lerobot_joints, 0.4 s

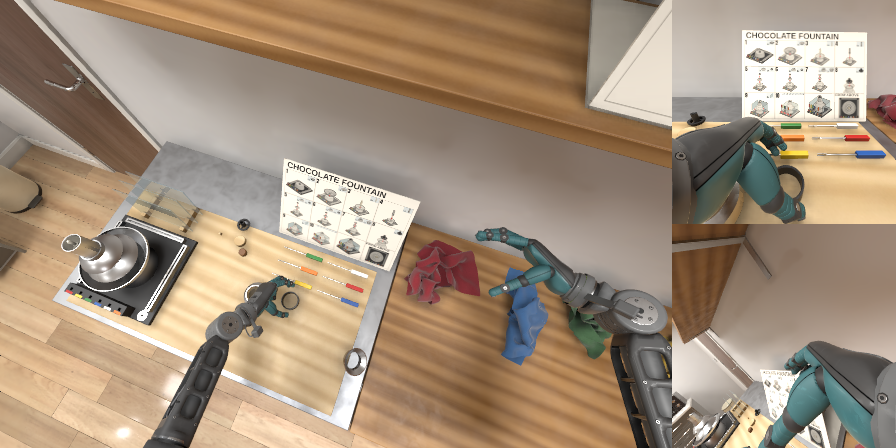R joints -38 37 27 116 117 -56 -4, 357 -309 424, -1 94 -34, 100 1 1, 96, tips 15 -12 123, 21 106 124, 4 106 125, -13 107 122. L joints -23 14 -9 86 65 -29 -26, 329 152 66, -5 -55 -84, -100 9 0, 76, tips 15 -1 124, 23 -92 126, 6 -92 126, -10 -41 66. Torso joints 646. Base. Head 0 68. Camera 217 0 985, 37 0 -93, 0 -100 0
{"right_j1.pos": -38.5, "right_j2.pos": 37.1, "right_j3.pos": 27.3, "right_j4.pos": 116.3, "right_j5.pos": 117.2, "right_j6.pos": -56.3, "right_j7.pos": -4.2, "right_grip.pos": 100, "right_thumb_x.pos": 15.0, "right_thumb_y.pos": -12.0, "right_thumb_z.pos": 123.1, "right_index_x.pos": 21.1, "right_index_y.pos": 105.6, "right_index_z.pos": 124.2, "right_middle_x.pos": 4.0, "right_middle_y.pos": 106.3, "right_middle_z.pos": 125.3, "right_ring_x.pos": -12.5, "right_ring_y.pos": 106.7, "right_ring_z.pos": 121.6, "left_j1.pos": -22.9, "left_j2.pos": 13.8, "left_j3.pos": -9.1, "left_j4.pos": 86.1, "left_j5.pos": 64.6, "left_j6.pos": -29.4, "left_j7.pos": -26.0, "left_grip.pos": 79, "left_thumb_x.pos": 14.9, "left_thumb_y.pos": -1.2, "left_thumb_z.pos": 124.4, "left_index_x.pos": 23.4, "left_index_y.pos": -92.2, "left_index_z.pos": 125.5, "left_middle_x.pos": 6.1, "left_middle_y.pos": -92.2, "left_middle_z.pos": 125.7, "left_ring_x.pos": -9.9, "left_ring_y.pos": -40.6, "left_ring_z.pos": 65.5, "t1.pos": 645.9, "forward.pos": 0.0, "left.pos": 0.0, "turn_left.pos": 0.0, "pan.pos": -0.1, "tilt.pos": 68.2}

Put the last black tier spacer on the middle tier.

{"right_j1.pos": -38.5, "right_j2.pos": 37.1, "right_j3.pos": 27.3, "right_j4.pos": 116.3, "right_j5.pos": 117.3, "right_j6.pos": -56.3, "right_j7.pos": -4.2, "right_grip.pos": 100, "right_thumb_x.pos": 14.9, "right_thumb_y.pos": -12.0, "right_thumb_z.pos": 123.1, "right_index_x.pos": 21.1, "right_index_y.pos": 105.6, "right_index_z.pos": 124.2, "right_middle_x.pos": 3.9, "right_middle_y.pos": 106.3, "right_middle_z.pos": 125.3, "right_ring_x.pos": -12.6, "right_ring_y.pos": 106.7, "right_ring_z.pos": 121.6, "left_j1.pos": -22.7, "left_j2.pos": 13.7, "left_j3.pos": -9.3, "left_j4.pos": 85.7, "left_j5.pos": 64.9, "left_j6.pos": -29.2, "left_j7.pos": -26.3, "left_grip.pos": 79, "left_thumb_x.pos": 15.0, "left_thumb_y.pos": -0.9, "left_thumb_z.pos": 124.4, "left_index_x.pos": 23.4, "left_index_y.pos": -92.3, "left_index_z.pos": 125.5, "left_middle_x.pos": 6.0, "left_middle_y.pos": -92.4, "left_middle_z.pos": 125.7, "left_ring_x.pos": -9.9, "left_ring_y.pos": -40.2, "left_ring_z.pos": 65.1, "t1.pos": 645.9, "forward.pos": 0.0, "left.pos": -0.2, "turn_left.pos": 0.0, "pan.pos": -0.3, "tilt.pos": 68.2}
